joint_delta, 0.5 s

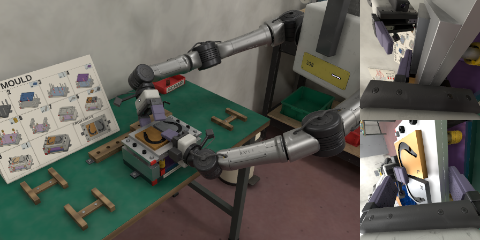R joints 72 18 -56 43 107 -71 6, 730 -111 122, 13 80 -58, 17 -60 -78, 94. L joints 78 11 -105 46 28 43 -32, 713 -41 100, 28 -96 0, 0 0 -100, 30. Torso joints 267. Base. Camera 1096 728 754, -40 -72 -56, -88 48 1

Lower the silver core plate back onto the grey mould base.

R495484508461504497471499 L487481502457495527503471 T501 B500500500
